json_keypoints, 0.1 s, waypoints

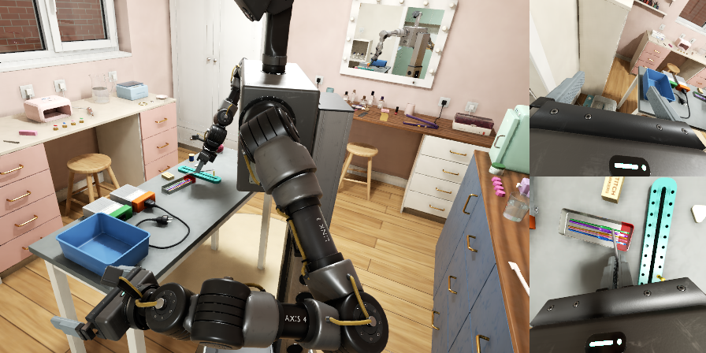R 311 -517 81, 41 -9 -91, -21 -98 0, 5. L 393 456 314, 85 -43 -31, -42 -90 9, 110. Base. Camera 139 906 811, -9 -88 -46, -99 6 8
{"right": {"points": [261.9, -506.4, 189.7, 313.7, -505.1, 80.8, 308.4, -529.3, 80.8]}, "left": {"points": [290.8, 507.3, 351.6, 365.5, 397.6, 320.1, 420.2, 515.0, 308.9]}, "base": [0.0, 0.0, 0.000]}

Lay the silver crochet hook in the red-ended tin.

{"right": {"points": [276.5, -511.2, 185.2, 331.4, -499.2, 78.6, 332.0, -519.2, 78.6]}, "left": {"points": [291.1, 506.9, 352.7, 365.7, 397.6, 319.5, 420.2, 515.1, 309.3]}}
